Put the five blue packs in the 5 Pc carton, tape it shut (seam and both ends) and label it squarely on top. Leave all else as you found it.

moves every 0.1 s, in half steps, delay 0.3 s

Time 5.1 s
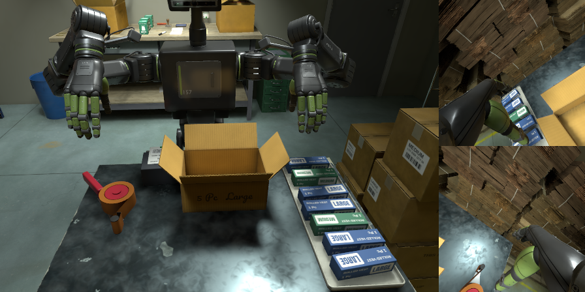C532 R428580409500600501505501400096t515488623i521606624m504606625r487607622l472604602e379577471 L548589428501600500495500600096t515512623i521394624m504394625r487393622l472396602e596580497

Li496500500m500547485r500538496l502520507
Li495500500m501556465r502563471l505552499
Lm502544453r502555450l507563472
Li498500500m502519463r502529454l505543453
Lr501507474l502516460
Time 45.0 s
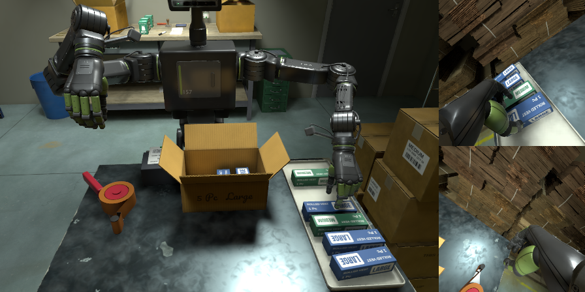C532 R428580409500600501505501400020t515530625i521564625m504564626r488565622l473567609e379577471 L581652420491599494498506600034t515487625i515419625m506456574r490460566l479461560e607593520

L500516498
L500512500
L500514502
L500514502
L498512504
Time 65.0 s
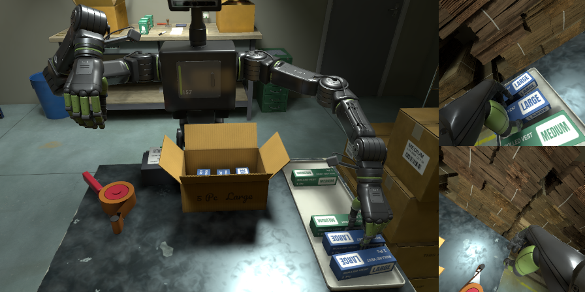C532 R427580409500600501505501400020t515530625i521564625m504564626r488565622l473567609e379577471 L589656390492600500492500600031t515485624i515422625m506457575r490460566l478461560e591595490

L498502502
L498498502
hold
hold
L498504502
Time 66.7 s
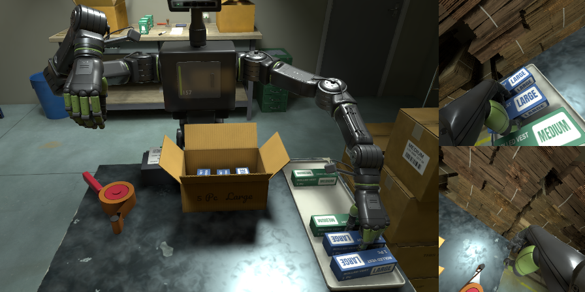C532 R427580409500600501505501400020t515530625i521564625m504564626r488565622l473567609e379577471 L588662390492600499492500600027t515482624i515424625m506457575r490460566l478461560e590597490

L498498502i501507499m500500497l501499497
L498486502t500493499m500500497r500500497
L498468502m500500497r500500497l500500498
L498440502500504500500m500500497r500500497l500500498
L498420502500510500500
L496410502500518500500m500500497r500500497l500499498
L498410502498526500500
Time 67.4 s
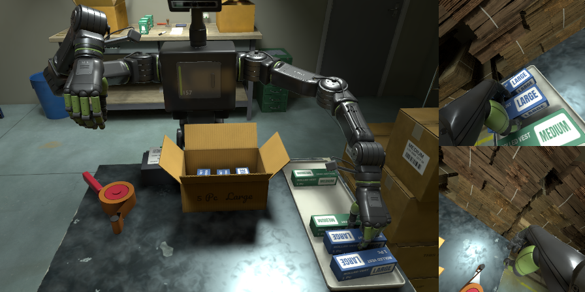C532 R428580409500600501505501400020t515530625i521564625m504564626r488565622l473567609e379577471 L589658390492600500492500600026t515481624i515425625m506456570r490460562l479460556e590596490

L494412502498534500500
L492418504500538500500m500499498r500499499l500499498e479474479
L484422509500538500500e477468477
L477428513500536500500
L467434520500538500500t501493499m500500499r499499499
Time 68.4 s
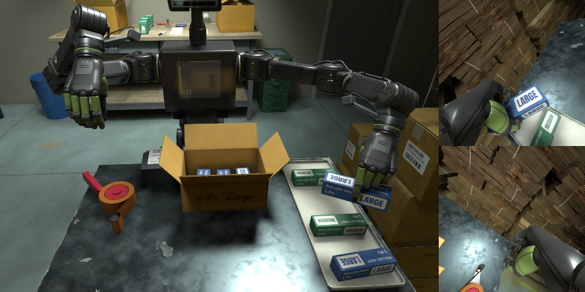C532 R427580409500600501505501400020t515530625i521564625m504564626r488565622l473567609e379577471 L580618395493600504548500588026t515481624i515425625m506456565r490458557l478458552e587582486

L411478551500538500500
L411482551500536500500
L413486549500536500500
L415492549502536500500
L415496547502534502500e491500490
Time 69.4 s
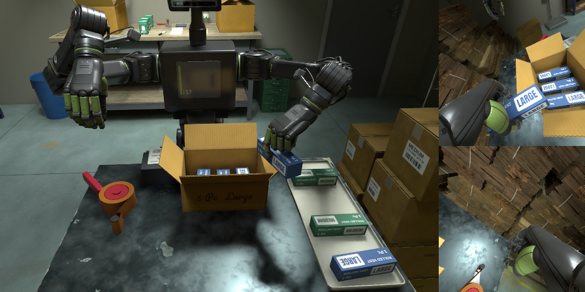C532 R427580409500600501505501400020t515530625i521564625m504564626r488565622l473567609e379577471 L534610420498600508593499538026t515481624i515425625m506456564r490458557l478458552e589580489

L407510553500516502500
L407510553502516500500e475500475
L407510553502516500500e470496474
L407510551500516500500e462492470
L415510549500514500500
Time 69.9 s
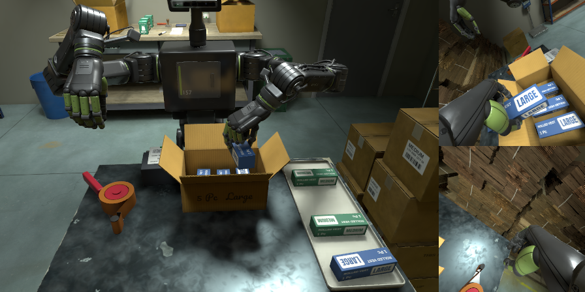C532 R427580409500600501505501400020t515530625i521564625m504564626r488565622l473567609e379577471 L509614434499600509598499522026t515481624i515425625m506456564r490458557l478458552e586581485

L426504544500512502500
L444504533500510502500
L465502522500506502500
L485500511
L498498504500502500500
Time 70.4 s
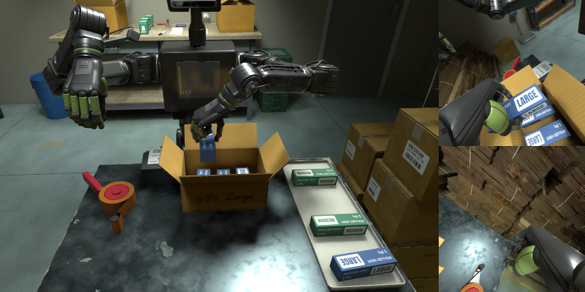C532 R427580409500600501505501400020t515530625i521564625m504564626r488565622l473567609e379577471 L486616446500600509600499508026t515481624i515425625m506456564r490458557l478458552e576580478

hold
hold
hold
hold
hold
L502498502
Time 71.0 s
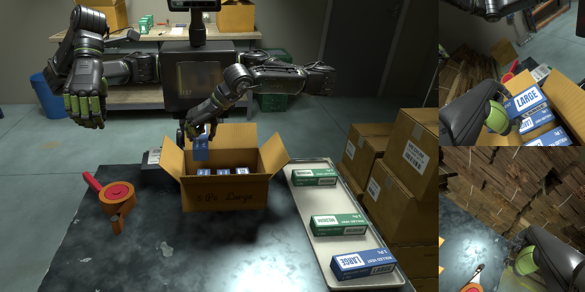C532 R427580409500600501505501400020t515530625i521564625m504564626r488565622l473567609e379577471 L483617448500600509600499506026t515481624i515425625m506456564r490458557l478458552e574580476

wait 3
L502514502498500502500
L502534502498500504500
L504562502498500506500e516538507
L506584502498498508500e519548509
L504596502500500508500e515554509
L502596502500500504500e506550506
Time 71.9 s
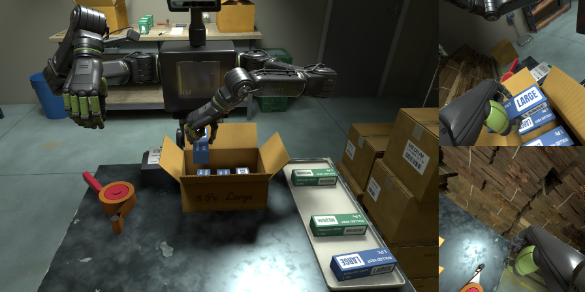C532 R427580409500600501505501400020t515530625i521564625m504564626r488565622l473567609e379577471 L483621448499600509600501506026t515481624i515425625m506456564r490458557l478458552e575583476

L500578500
L500556502
L500534502
L500516502t501495500i500505500r500499500
L500506502t500498500i500502500r500499500
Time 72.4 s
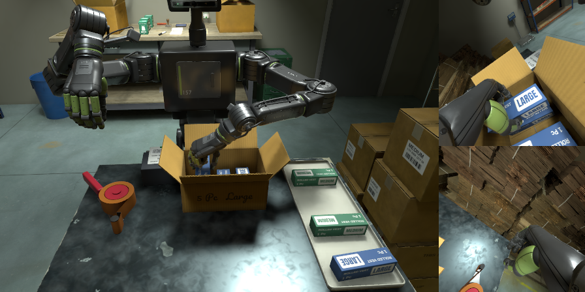C532 R427580409500600501505501400020t515530625i521564625m504564626r488565622l473567609e379577471 L483645448494599508600505506026t515481624i515425625m506456564r490458557l478458552e577595478

Lt500501500i500499500r500501500
Lt500504500i500497500r500501500
hold
hold
hold
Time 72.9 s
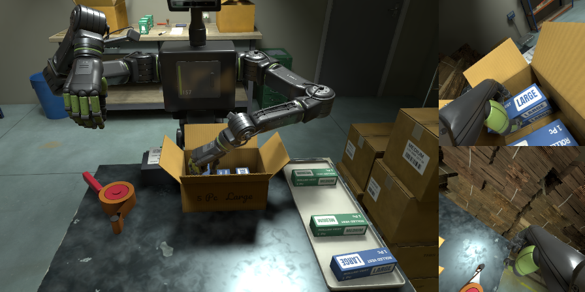C532 R427580409500600501505501400020t515530625i521564625m504564626r488565622l473567609e379577471 L483651448494599508600505506027t515482624i515424626m506456564r490458557l478458552e577598478

hold
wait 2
L500482502
L500464502
L500440504498498500500m500500501r500500501l500500501
L504422504500494500500t500504500i500496500m500501505r500500502l500500503e504460500
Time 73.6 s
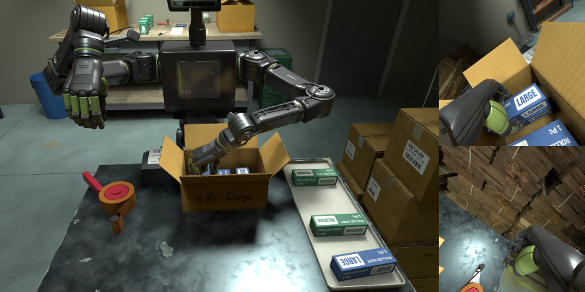C532 R427580409500600501505501400020t515530625i521564625m504564626r488565622l473567609e379577471 L483651448494599508600505506031t515485624i515421626m506456564r490459558l478458552e577598478

L512414495500490502500m500500506r500501506l501502505e508454504
L523416489498488502500t500504500i500496500m500500506l500501503
L545434473498486500500m500500505r500500504l500501502
L562454460500486500500r500500502l500500502
L577470450500488502500r500500502
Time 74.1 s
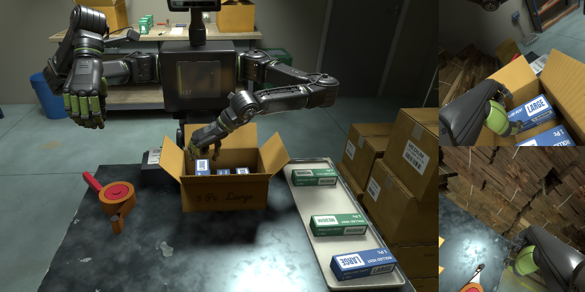C532 R427580409500600501505501400020t515530625i521564625m504564626r488565622l473567609e379577471 L485632447493599507599506511036t515488624i515418626m506456569r490460561l478460556e579590479

L585480443498488502500m500500501r500500502
L587484441498488500500m500500501l500500501e521494521
L587482441498488500500
L587482441500488500500
L587482441500488500500l501501501
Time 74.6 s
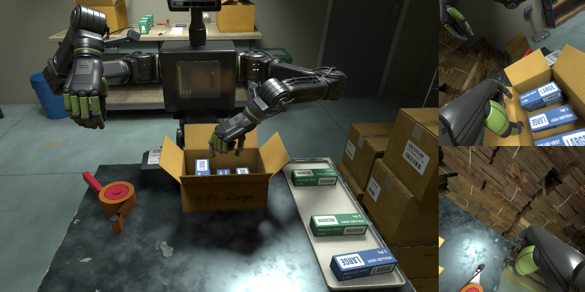C532 R427580409500600501505501400020t515530625i521564625m504564626r488565622l473567609e379577471 L504622434491599505597507524038t515490624i515417626m506456574r490460565l478460558e586587485

L587484441498488500500
L585486443498486500500
L583486443498482500500e494490494
L581488445498478500500e491488490
L579492447496472502500e496496494
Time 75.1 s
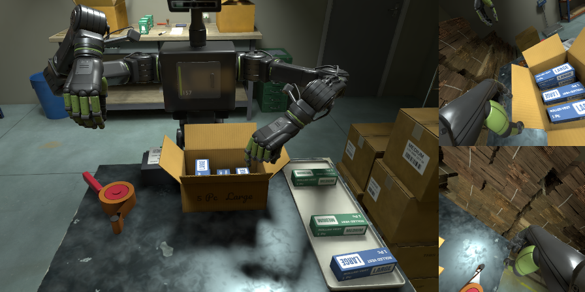C532 R427580409500600501505501400020t515530625i521564625m504564626r488565622l473567609e379577471 L528618417490599503593508535038t515490624i515417626m506456574r490460566l479461559e588586488

L577498448496468502500e496498496
L577502450496464502500
L575506452498462502500
L574510456498462502500
L572512458496464500500
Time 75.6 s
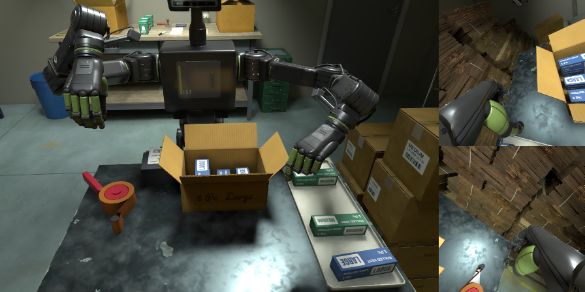C532 R427580409500600501505501400020t515530625i521564625m504564626r488565622l473567609e379577471 L550616401488599499582511557038t515490624i515417626m506456574r490460566l479461559e587585487

L570516460496464500500
L568520462496462502500
L564526464496462502500
L556534467498462502500
L544544469498462502500
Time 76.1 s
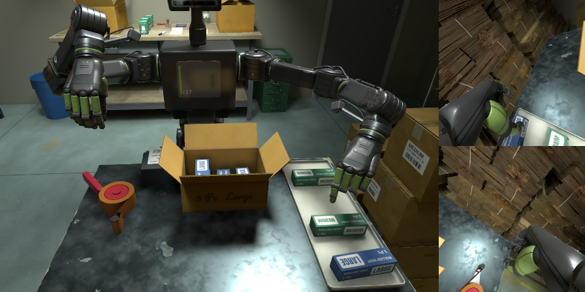C532 R427580409500600501505501400020t515530625i521564625m504564626r488565622l473567609e379577471 L570620389487599492557514581038t515490624i515417626m506456574r490460566l479461559e586586485

L536550472496462502500
L529554476496464500500e498520500
L521556481496464500500e502514502
L515554487498462502500e502518504
L509552489498462502500e500516502
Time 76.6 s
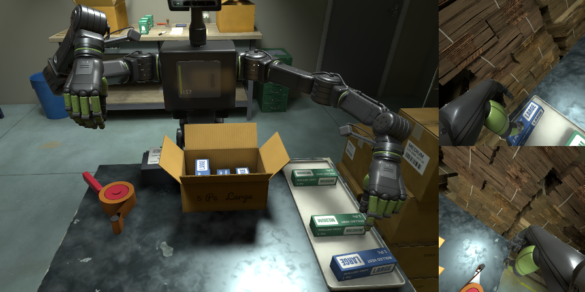C532 R427580409500600501505501400020t515530625i521564625m504564626r488565622l473567609e379577471 L584632379489598485525518595038t515490624i515417626m506456574r490460566l479461559e584591483

L505548490496464502500
L504548494498468502500
L500528496498478502500
L498518498498486500500
hold
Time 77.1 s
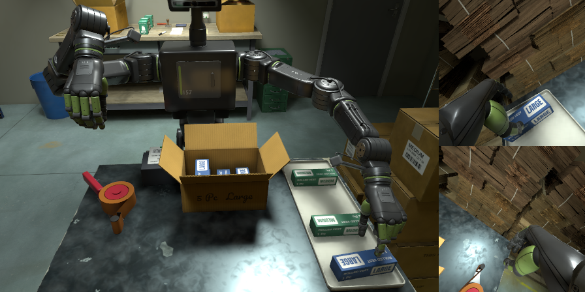C532 R427580409500600501505501400020t515530625i521564625m504564626r488565622l473567609e379577471 L588647375493598479491520598038t515490624i515417626m506456574r490460566l479461559e585594484

L498500504500498500500
hold
hold
hold
hold
hold
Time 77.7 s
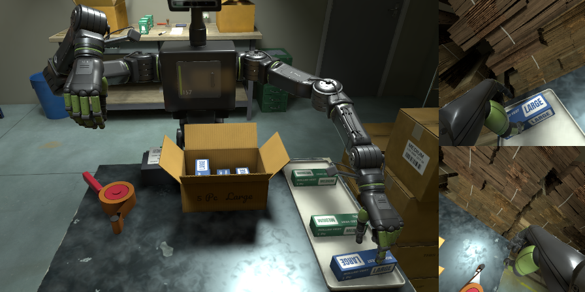C532 R427580409500600501505501400020t515530625i521564625m504564626r488565622l473567609e379577471 L588651374495597478483521596038t515490624i515417626m506456574r490460566l479461559e584595484

L496496504
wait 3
L498512500
L498528498502500500500
L498538498
L498536500
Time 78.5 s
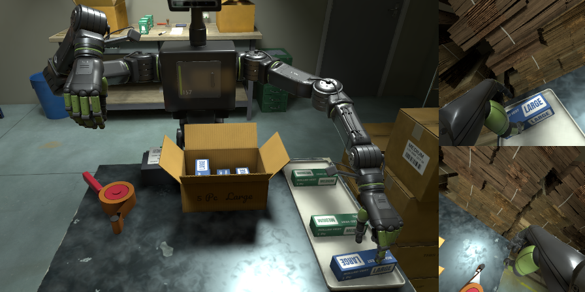C532 R427580409500600501505501400020t515530625i521564625m504564626r488565622l473567609e379577471 L588651374495597478483521596038t515490624i515417626m506456574r490460566l479461559e584595484

L498526502
L498514504
hold
hold
hold
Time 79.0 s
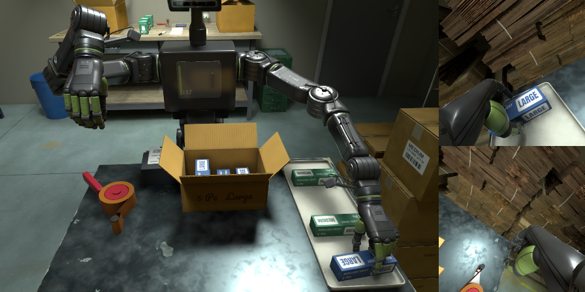C532 R427580409500600501505501400020t515530625i521564625m504564626r488565622l473567609e379577471 L588660373495598479483520596038t515490624i515417626m506456574r490460566l479461559e581601482

L498500502
L498502502t500495500i500505500
hold
Lt500495500
Lt500496500i500505500
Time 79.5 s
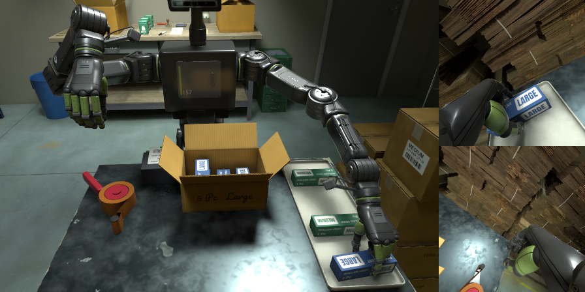C532 R427580409500600501505501400020t515530625i521564625m504564626r488565622l473567609e379577471 L588661374495598478483520596038t515490624i515417626m506456574r490460566l479461559e580601481

Lt500496500i500505500
Lt500501500i500505500
Lt500499500i500502500
Lt500495500i500506499m500500499r500500499l500500499
Lt500492499i500507499m500500497r500500497l500500497
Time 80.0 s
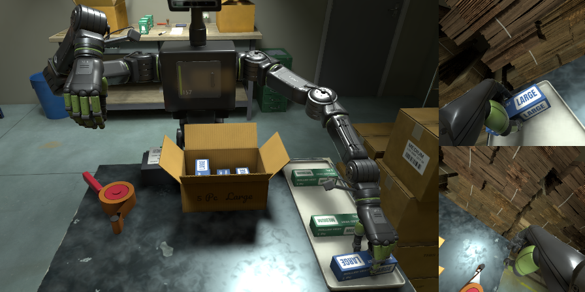C532 R427580409500600501505501400020t515530625i521564625m504564626r488565622l473567609e379577471 L588662373495598478483520596029t515485624i515425626m506456574r490460566l479461559e580602481

L498482504t501491499i501508499l501500497
L498466504m500500497r500500497
L496440504500504500500t500492499m500500497r500500497l501499498
L494422506500512500500m500500497l500500498e512462507
L494412508498520500500m500500497r500500497l500500498
L495412512498528500500m500500497r500500497l500500498
L491416515498534500500
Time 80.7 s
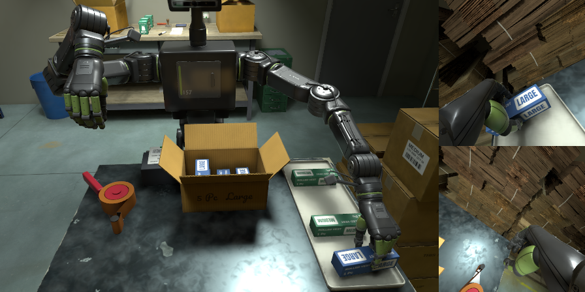C532 R428580409500600501505501400020t515530625i521564625m504564626r488565622l473567609e379577471 L588655374495598479484520597027t515483624i515426626m506456570r490460562l479461556e582598482

L491418517498538500500t501492499m500500497r500499498l500499499
L483424521500538500500
L477428525500538500500
L470434532498538500500
L464440536498538500500m500499500r500498499l500499499
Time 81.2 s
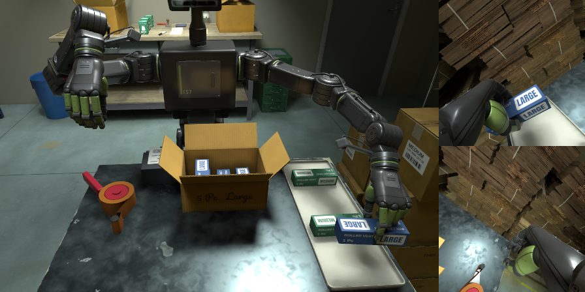C532 R427580409500600501505501400020t515530625i521564625m504564626r488565622l473567609e379577471 L586631377488597481513521597027t515483624i515426626m506456565r490459558l478460553e585590484

L454446545500538500500
L443456551500538500500e515486513
L433466556500538500500e519490519
L425474560500538500500e519496521
L421474563500538500500e517498521
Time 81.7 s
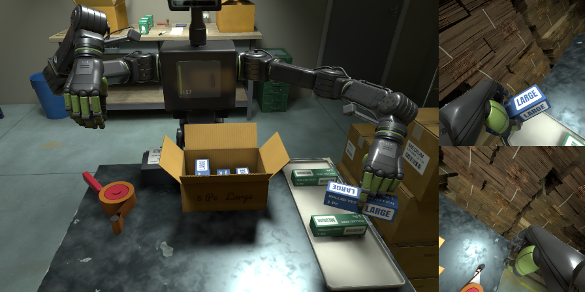C532 R427580409500600501505501400020t515530625i521564625m504564626r488565622l473567609e379577471 L578617385483597485543521588027t515483624i515426626m506456565r490458557l478459552e586586485

L420482567500538500500e515502515
L418484567500538500500e511502511
L420490569500538500500e509502510
L420496571500536500500
L418500571502536500500
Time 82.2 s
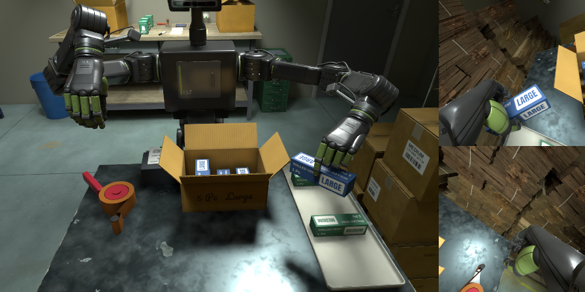C532 R427580409500600501505501400020t515530625i521564625m504564626r488565622l473567609e379577471 L558610401479597492571521567027t515483624i515426626m506455565r490457557l478459552e592585492

L420504571502534500500
L420506571500530502500
L418510571500526502500
L418512573500524500500e500506500
L418514573500522500500e496502494
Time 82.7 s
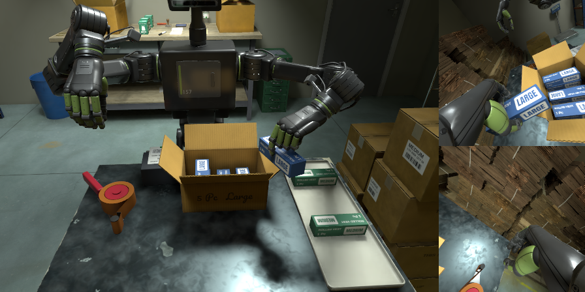C532 R427580409500600501505501400020t515530625i521564625m504564626r488565622l473567609e379577471 L536610420478598500590520539027t515483624i515426626m506455565r490457557l478459552e595586495

L420512571502522500500e491502488
L426512566502522500500e489506485
L435510558500518502500e489506487
L450508545500514502500e489504487
L468504530500510500500
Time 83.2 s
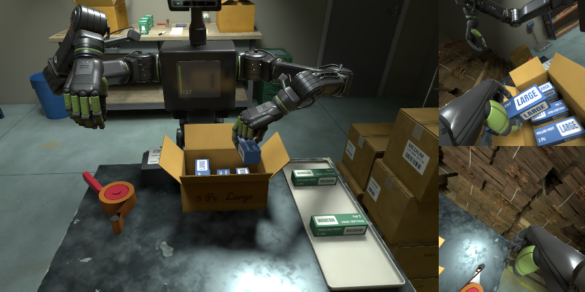C532 R427580409500600501505501400020t515530625i521564625m504564626r488565622l473567609e379577471 L514614439479598505596520517027t515483624i515426626m506455565r490457557l478459552e595588495

L485500515
hold
hold
hold
hold
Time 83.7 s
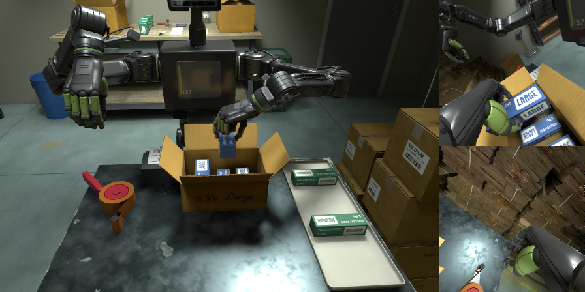C532 R427580409500600501505501400020t515530625i521564625m504564626r488565622l473567609e379577471 L502616449479598508598520506027t515483624i515426626m506455565r490457557l478459552e592589492

hold
L502498500
hold
L500498502
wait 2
L502512502
L502528502
L504550502500498502500
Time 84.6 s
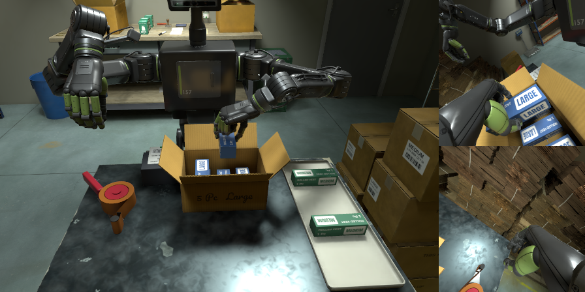C532 R427580409500600501505501400020t515530625i521564625m504564626r488565622l473567609e379577471 L502616449479597508598521506027t515483624i515426626m506455565r490457557l478459552e592589492

L506568502
L504582504e507534512
L502586502e502534508
L500582502e500534506
L500574502e498532504
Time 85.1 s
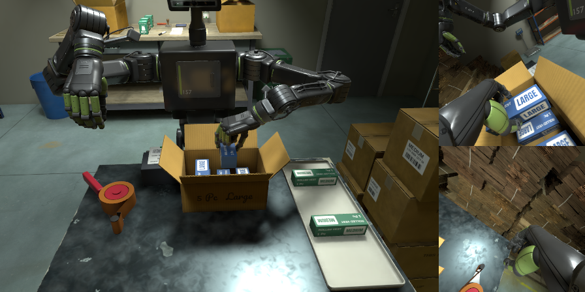C532 R427580409500600501505501400020t515530625i521564625m504564626r488565622l473567609e379577471 L503627449478597508597521507027t515483624i515426626m506455565r490457557l478459552e594594494

L500556502498498500500e498520502
L500538500t502492499
L500520502
L498510502t501494499i500506499
Lt500498500i500502500
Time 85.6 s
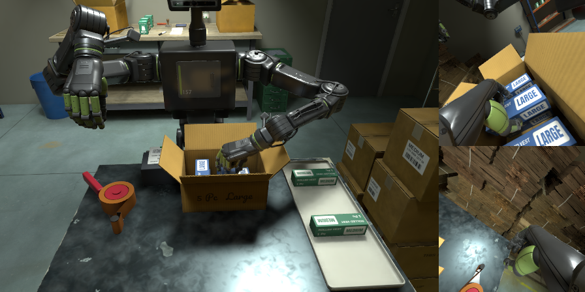C532 R427580409500600501505501400020t515530625i521564625m504564626r488565622l473567609e379577471 L503650449478597507597522507027t515483624i515426626m506455565r490457557l478459552e594603495

Lt499501500i500499500
Lt499503500i500497500
Lt499504500i500496500
L500498502
Lt499501500i500497500m500500502r500501502l500501501
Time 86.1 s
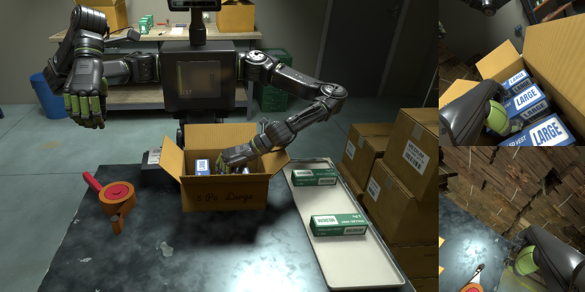C532 R427580409500600501505501400020t515530625i521564625m504564626r488565622l473567609e379577471 L503652449478597507597522507029t516484624i515425626m506455565r490457557l478459552e593603495

Lt500499500m500501505
Lm500501507r500503504l501502503
Lm500501507r500503504l501501506
Ll501501505
Lr500500502
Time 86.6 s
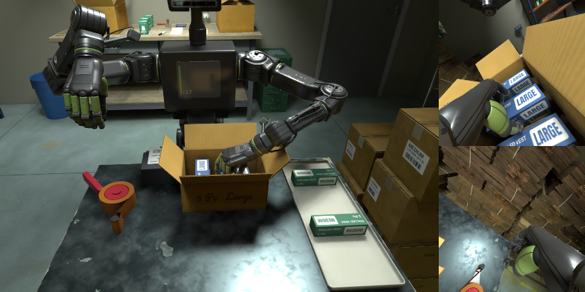C532 R427580409500600501505501400020t515530625i521564625m504564626r488565622l473567609e379577471 L503652449478597507597522507033t515487624i515420626m506456568r490458559l478459553e593603495

Lm500500501r500500502l500500502
hold
Lr500500502
R504500504502498496500
R510504505504496492500 Lr500499501
R514508507503496490500 Lr500499501
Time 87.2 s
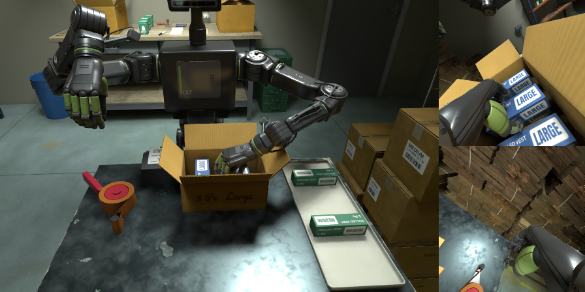C532 R427580409500600501505501400020t515530625i521564625m504564626r488565622l473567609e379577471 L503652449478597507597522507033t515486624i515420626m506457574r490461564l479461559e593603495

R518510507505494486500e494508502
R525510511507492482500e494508502
R529510512509490477500e494510502
R535512516511490475500e494514502
R537510520512490471500e496518500
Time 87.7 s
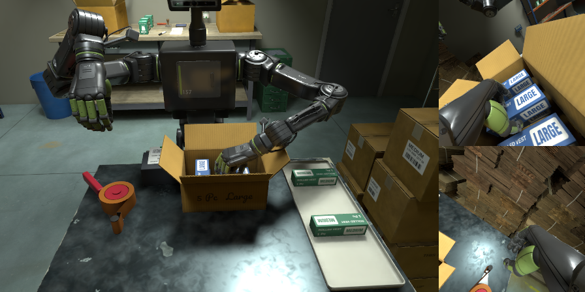C532 R431582410510599505510504401020t515530625i521564625m504564626r488565622l473567609e379579471 L503652449478597507597522507033t515486624i515420626m506457574r490460566l479461559e593603495

R541506524516488465500e496520500
R542502526518490461500e490520505
R544496528520490457500e488518507
R544488532521490455500e492524504
R540480534525492450500e490528507
